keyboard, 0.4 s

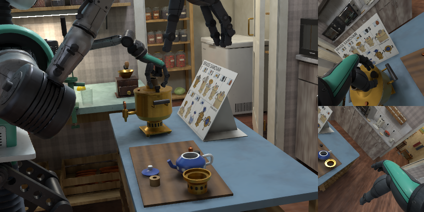R 65 79 752, 0 100 0, 91 -1 42, 96, tips 15 -12 123, 21 106 124, 4 106 125, -13 107 122, -28 104 102. L -25 322 1538, 0 100 0, -94 0 -34, 36, tips 15 -21 124, 24 -72 125, 7 -73 125, -10 -41 66, -22 -39 59. Base. Camera 546, -1 26 97, 100 5 0

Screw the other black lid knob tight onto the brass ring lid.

L> a1 r24 x1
